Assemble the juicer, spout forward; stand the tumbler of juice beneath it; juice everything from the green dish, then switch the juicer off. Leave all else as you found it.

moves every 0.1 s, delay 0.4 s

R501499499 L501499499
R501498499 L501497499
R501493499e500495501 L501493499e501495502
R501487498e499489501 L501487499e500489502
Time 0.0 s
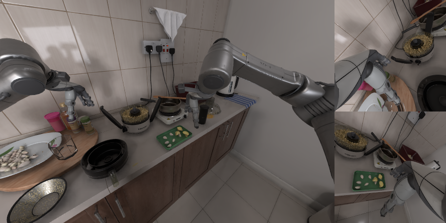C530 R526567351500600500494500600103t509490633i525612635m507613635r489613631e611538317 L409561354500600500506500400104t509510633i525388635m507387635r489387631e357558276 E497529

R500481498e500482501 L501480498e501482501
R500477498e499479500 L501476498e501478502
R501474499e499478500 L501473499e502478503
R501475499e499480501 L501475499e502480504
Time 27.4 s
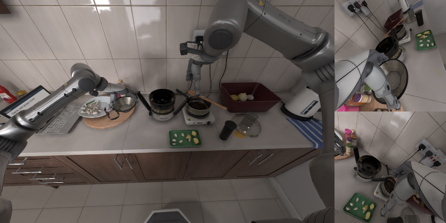C544 R526562352500600500495500600103t509490633i525612635m507613635r489613631e612532317 L444602369502600501419502442104t508518629i526381631m506383632r489382629e370581291 E497543

L547485525t497486503
L546489525t496486503
L546492526t496487503r501506502
L542500524t496487503
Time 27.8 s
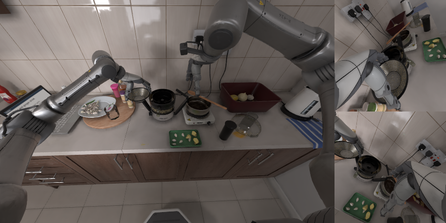C544 R526562352500600500495500600103t509490633i525612635m507613635r489613631e612532317 L463594380502600501419502442104t508518629i525381631m506383632r489382629e386577307 E497543

L535509520t496486503
L520517512t496486503m501507502
L507520504t496486502i498512503
L499514500t496486502
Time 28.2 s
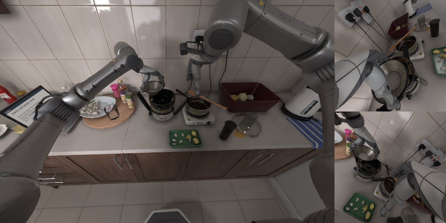C544 R526562352500600500495500600103t509490633i525612635m507613635r489613631e611532317 L482589392502600500419502442104t508519629i525381631m506383632r489383629e404572319 E497543

Lt496487502r501506502
Lt496487502m501508501r501507502
Lt496488502
Lt496488502r501508502
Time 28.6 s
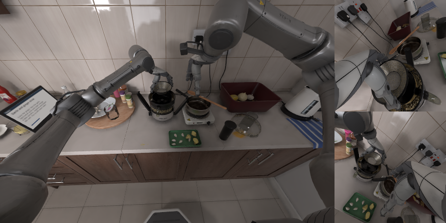C544 R526562352500600500495500600103t509490633i525612635m507613635r489613631e611532317 L492595398501600501419502442104t508519629i525382631m506383633r489383629e414573323 E497543

Lt496488502
L498499499t495488502
L497499498t495488502
Lt495488502
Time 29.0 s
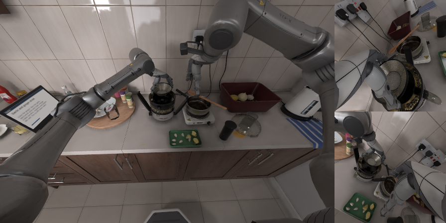C544 R526562352500600500495500600103t509490633i525612635m507613635r489613631e611532317 L493596398502600501419502442104t508518629i525382631m506383633r489382629e414574322 E497543

Lt495488502
L499499499t495488502
Lt495488502
L500504498499500500500t495488502
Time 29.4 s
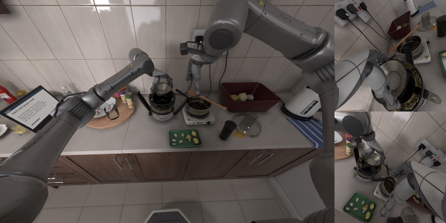C544 R526562352500600500495500600103t509490633i525612635m507613635r489613631e611532317 L492597398502600501419502442104t508518629i525382631m506383633r489383629e414574322 E497543

L501512498498500501500t495488502
L501518498497500501500t495488502
L501518499t495488502r502507502
L501515498t495488502
L500513498t495488502
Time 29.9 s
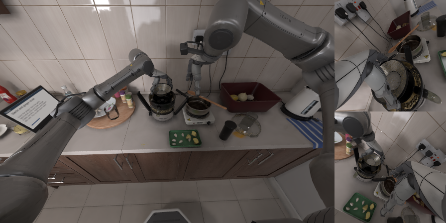C544 R526562352500600500495500600103t509490633i525612635m507613635r489613631e611532317 L492598398502600500419502442104t508518629i525382631m506383633r489383629e414575322 E497543

L499509498t495488502
L499504499t495488502r501508502
Lt495488502
Lt495488502
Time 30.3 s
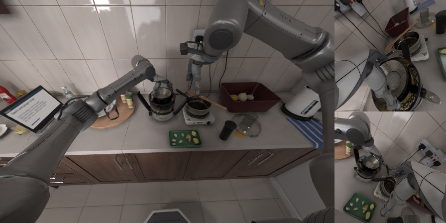C544 R526562352500600500495500600103t509490633i525612635m507613635r489613631e611532317 L493606398501600498419500442104t508518629i525382631m507383633r489383629e415578322 E497543

Lt495488502
Lt498494501i498506502m500504501r501504501
Lt500499500i500500501m500500501r500500501
Lt500501500i500499500m500499500r500499500
Lt500501499i500500499m500500499r500500499
Li500500499m500500499r500500499
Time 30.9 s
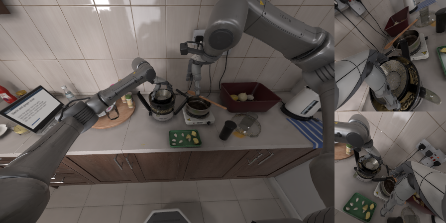C544 R526562352500600500495500600103t509490633i525612635m507613635r489613631e611532317 L493608398501600498419500442104t508518629i525382631m507383633r489383629e415580321 E497543

Lt500500499i500499499m500499499r500499499
Lt499505498i500495496m500494496r500494496
Lt499509497i499491493m500489492r500493494
L499499498i499491494m500490493r500490493
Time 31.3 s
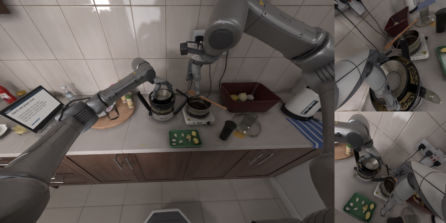C544 R526562352500600500495500600103t509490633i525612635m507613635r489613631e611532317 L493608398501600498419500442104t508521628i526380630m506382632r489381629e415580321 E497543

Li499495497r500493495
Lt500501500
hold
L500493499
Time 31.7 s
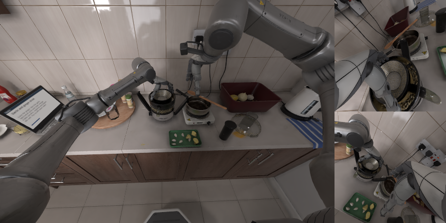C544 R526562352500600500495500600103t509490633i525612635m507613635r489613631e611532317 L493608398501600498419500442104t507527625i525373625m507373626r489375624e415580321 E497543

L500483499
L499476499
L499476498
L499482498
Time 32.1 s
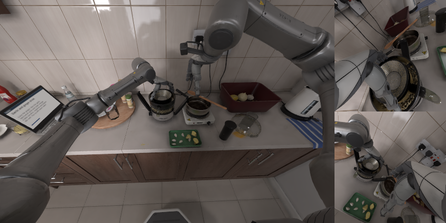C544 R526562352500600500495500600103t509490633i525612635m507613635r489613631e611532317 L493608398501600498419500442104t507527626i525370623m507369624r489369620e415580321 E497543

Lt500502498
L500497499
Lt500501499
hold
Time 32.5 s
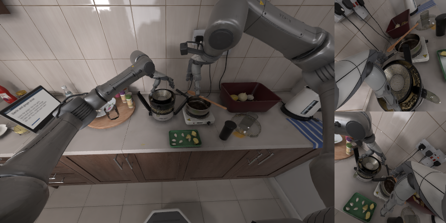C544 R526562352500600500495500600103t509490633i525612635m507613635r489613631e611532317 L492599398501600498419500442104t507526626i525370623m507369624r489369620e415575322 E497543

Lt500499501i500498499
Lt504469511i501492496m500494500r499498500
Lt511427511i502487492m499483498r498492497
Lt518397490i503485489m499476493r495482492
Lt519404468i503486489m498475488r494482490
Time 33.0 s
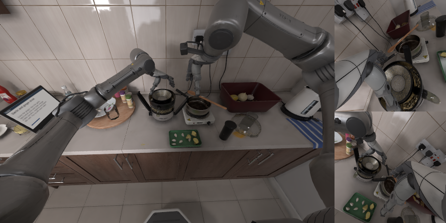C544 R526562352500600500495500600103t509490633i525612635m507613635r489613631e611532317 L493598398501600498419500442104t507527625i525370623m507369624r489369620e415574323 E497543

Lt512443470i502489490m499484490r495485489
Li501493494
Li499501501m500501500
Lt499504500i493525521m499525518r500508508
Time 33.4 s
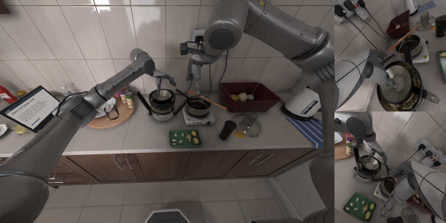C544 R526562352500600500495500600103t509490633i525612635m507613635r489613631e611532317 L493598398501600498419500442087t517457636i527357615m506351621r486359616e415574323 E497543

Lt497519497i489559532m499574522r502552525
Lt495539488i492586523m501605486r506597504
Lt495543482i498572507m503583454r507594460
Li501543497m503536455r505552443
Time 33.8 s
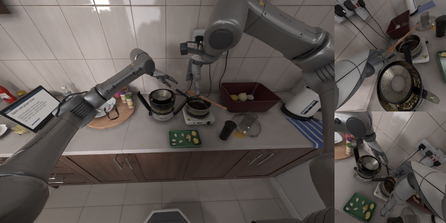C544 R526562352500600500495500600103t509490633i525612635m507613635r489613631e611532317 L493598398501600498419500442043t529401607i528346606m505336612r481344605e415574323 E497543

Lt499512489i502520496m501507480
Lt500504496i500506498m500502492
Lt500503498i500503499m500501494r500500497
L497505500500500498500t500502498i500502499m500500496
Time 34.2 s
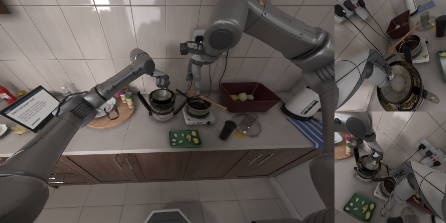C544 R526562352500600500495500600103t509490633i525612635m507613635r489613631e611532317 L493598398501600498419500442000t524438599i517428639m505446605r487444609e415574323 E497543

L494515503502500494500
L492523504503500492500t500500498
L492525503502500493500i500498501
L495523502501500496500i500498501
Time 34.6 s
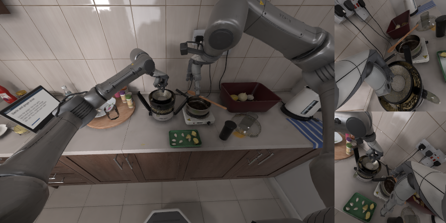C544 R526562352500600500495500600103t509490633i525612635m507613635r489613631e611532317 L493598398501600498419500442000t522452589i518448635m507453582r489457572e415574323 E497543

L499521500501500498500t500499499
L500516499i499498500
L500510498
L499506498
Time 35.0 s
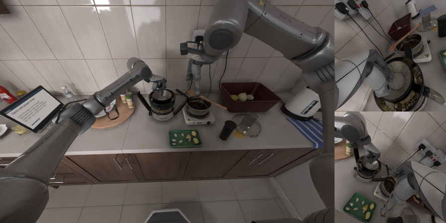C544 R526562352500600500495500600103t509490633i525612635m507613635r489613631e611532317 L491606400510600501419508442000t522453587i519451634m507453580r489456572e412582320 E497543

L499509498
L499511499
L499514499
L499516498
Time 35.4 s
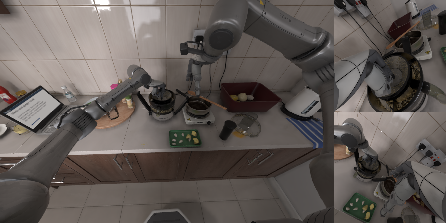C544 R526562352500600500495500600103t509490633i525612635m507613635r489613631e611532317 L490613400512599502419511442000t522453587i519451634m507453580r489456572e412586318 E497543

hold
hold
L499495498499500501500
L499475498500500500500i499495502
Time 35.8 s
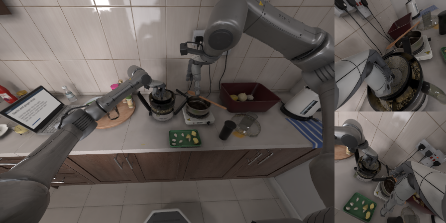C544 R526562352500600500495500600103t509490633i525612635m507613635r489613631e611533318 L491613401513599503419512442000t522453587i519452633m507453580r489456572e412587319 E497543

L499460500
L495458498500500499500i500498501
L480465501499501497500
L462474507499502494500
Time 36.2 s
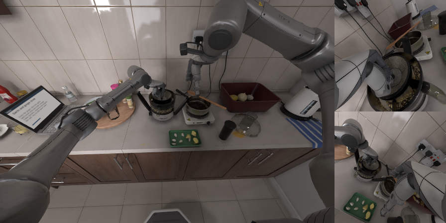C544 R526562352500600500495500600103t509490633i525612635m507613635r489613631e611533318 L490613401512599502419511442000t522453587i519451634m507453580r489456572e412586319 E497543

L449485512498502493500
L444493513498502492500
L443498512498503492500
L444502510498503493500
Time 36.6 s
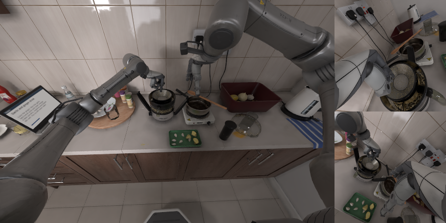C544 R526562352500600500495500600103t509490633i525612635m507613635r489613631e611532317 L487597401515599502419513442000t522453587i519448635m507453580r489456572e409579320 E497543

L446509509498502493500
L450518508498502493500
L460530504498502493500
L474538500498503494500
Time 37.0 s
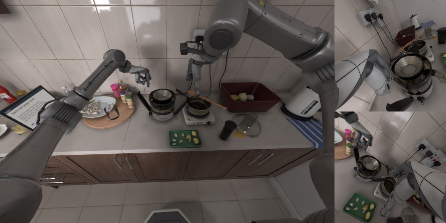C544 R526562352500600500495500600103t509490633i525612635m507613635r489613631e612532317 L466593406526597499419521445000t522453587i519448635m507453580r489456572e402576317 E497543

L490537496498502495500
L502529494499501496500
L505516494
hold
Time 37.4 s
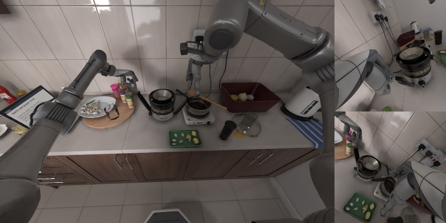C544 R526562352500600500495500600103t509490633i525612635m507613635r489613631e612532317 L445601410536593495420528447000t522453587i519448635m507453580r489456572e399577316 E497543

L501498498500500500500
hold
hold
hold
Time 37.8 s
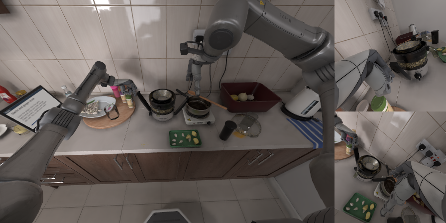C544 R526562352500600500495500600103t509490633i525612635m507613635r489613631e612532317 L444614409542591492421532448000t522453587i519448635m507453580r489456572e401582314 E497543

hold
L501499497
L502499497
hold
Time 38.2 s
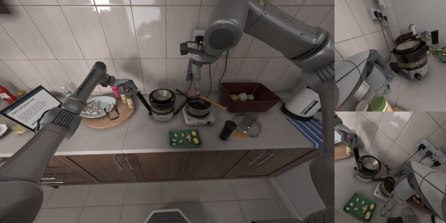C544 R526562352500600500495500600103t509490633i525612635m507613635r489613631e612532317 L444613409542590492421532448000t522453587i519448635m507453580r489456572e401582315 E497543

hold
hold
hold
R498501497499500502500
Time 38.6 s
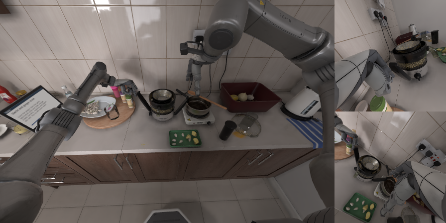C544 R526562352500600500495500600103t509490633i525612635m507613635r489613631e612532317 L444613409542591492421532448000t522453587i519448635m507453580r489456572e401582315 E497543

R493502495497501506500e502503500
R489504492495503511500e504505499
R484505490492504516500e505510499
R480505486489506520500e507511498
R476503484486508525500e507512497
R473500481482510529500e509515496
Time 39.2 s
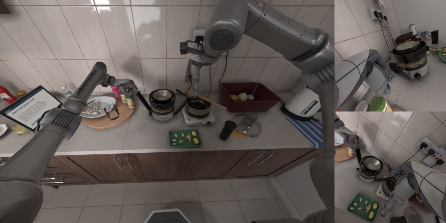C544 R524563351494600497496503600103t509490633i525612635m507613635r489613631e612533317 L444614409542591492421532448000t522453587i519448635m507453580r489456572e401583315 E497543

R471495479478513533500e510518495
R470488479473516536500e511519494
R471479482467520538500e513520493
R475470488460523540500e513521492 Le503494503
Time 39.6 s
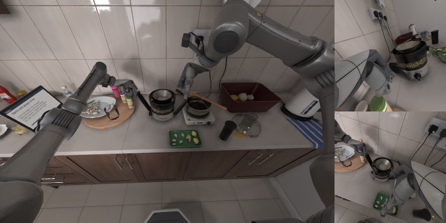C544 R514565344463591482502520598103t509490633i525612635m507613635r489613631e614536316 L444614409542591492421532448000t522453587i519448635m507453580r489456572e401582315 E497543

R481463496454525542500e514522490
R490457507449527543500e516523488
R501455520444529543500e516523487
R512457534438530544500e514525487
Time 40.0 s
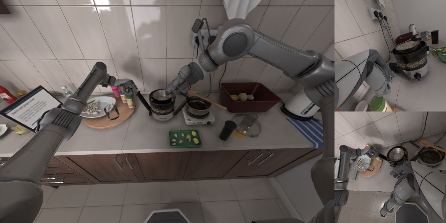C544 R499556336419548468504561579103t509490633i525612635m507613635r489613631e619542314 L444614409542591492421532448000t522453587i519448635m507453580r489456572e401582315 E497543

R525464548434530545500e514525486
R538476559431530547500e514524484
R551491567430530548500
R563508571430530550500
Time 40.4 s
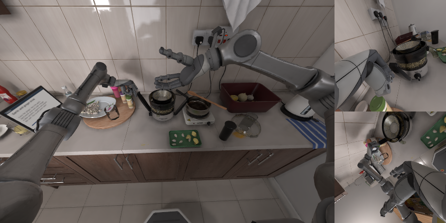C544 R495536342403475498475595519103t509490633i525612635m507613635r489613631e625550309 L444614409542591492421532448000t522453587i519448635m507453580r489456572e400582315 E497543

R573528569431531552500
R582544564434533554500
R588557554439536555500e512518481
R592565541446540553500e511513482
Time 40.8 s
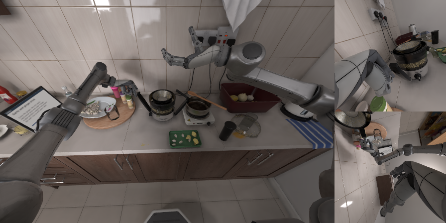C544 R514528372446460574417544464103t509490633i525612635m506613635r489613631e632558301 L444614409542591492421532448000t522453587i519448635m507453580r489456572e401582315 E497543

R593566527453543550500e511510481
R591564511460544545500e509507483
R587562497465544539500e509505483
R580556486470544532500e508503485
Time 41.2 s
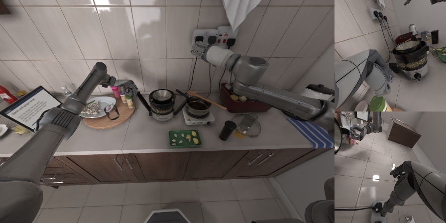C544 R551550399498528596413453512103t509490633i525612635m506613635r489613631e638564293 L444614409542591492421532448000t522453587i519448635m507453580r489456572e400581315 E497543

R572549477474543526500
R563542470477541521500
R554535466480537517500
R545529464483533514500
